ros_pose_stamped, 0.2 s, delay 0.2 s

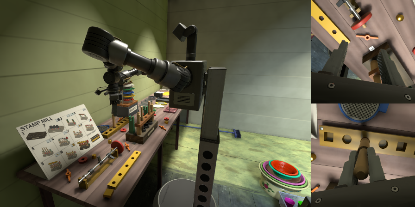R 632 47 169, 19 7 -98, 36 -93 0, 16. L 426 300 278, 0 0 -100, 66 -75 0, 50. Base. Camera -98 996 591, 34 -89 -29, -93 -36 1
right_pose: {position: {x: 0.6317, y: 0.0470, z: 0.1690}, orientation: {x: -0.978, y: -0.181, z: -0.102, w: 0.017}}
right_gripper: {position: 0.0160}
left_pose: {position: {x: 0.4261, y: 0.3001, z: 0.2780}, orientation: {x: 0.936, y: 0.351, z: 0.000, w: 0.000}}
left_gripper: {position: 0.0504}
base: {forward: 0.0000, left: 0.0000, turn_left: 0.000}

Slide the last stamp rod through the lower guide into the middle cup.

right_pose: {position: {x: 0.6316, y: 0.0459, z: 0.1748}, orientation: {x: -0.978, y: -0.181, z: -0.103, w: 0.017}}
right_gripper: {position: 0.0004}
left_pose: {position: {x: 0.4260, y: 0.3000, z: 0.2780}, orientation: {x: 0.936, y: 0.351, z: 0.000, w: 0.000}}
